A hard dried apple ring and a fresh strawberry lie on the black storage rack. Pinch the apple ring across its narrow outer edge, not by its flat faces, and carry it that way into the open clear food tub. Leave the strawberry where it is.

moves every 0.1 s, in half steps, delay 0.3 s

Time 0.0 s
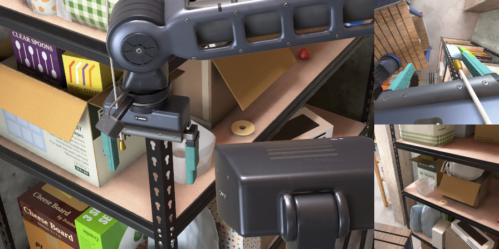C537 R484653423500600500404500529110e609588425

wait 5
R502500502500500500497
R516504509502494500496
R535508519504488500497
R563512534506478498500
R584518547510470498497
R598526565514464498500
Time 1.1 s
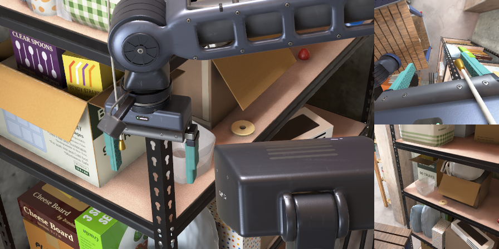C537 R484653424500600500404500528106e609588425

R603534577516460499497
R597542593518458501500
R588550605520458501497
R576556613524460503500e580506493
R568562620526462505497
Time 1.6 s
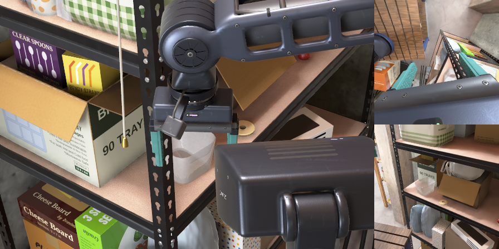C537 R502658435499600508400499506098e624588424

R564562622526462505500
R560564622526462507497
R558564624526462507500
R556566622526462507497e552510494
R552566624526464509500e544508497
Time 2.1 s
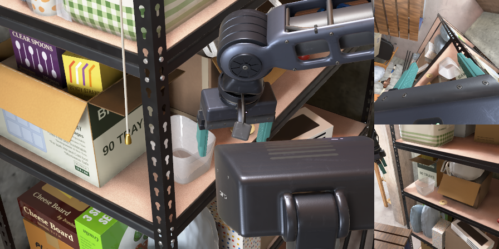C537 R515668456493597522402497480092e640589422

R550568624526468511497e536508499
R546568624526470513500
R542570623526472513497
R538570623527474515500
R534572625529478515497
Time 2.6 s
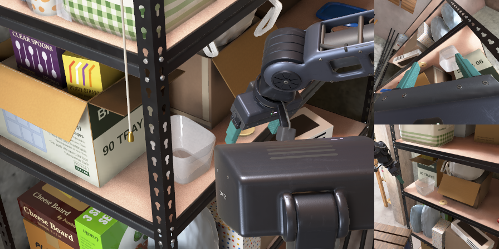C537 R527683484479591536411498454083e650591420

R530574625529480517500
R526572621527482519500
R521558595521486517500
R514542570514490512500
R510526548510494508500e462494513
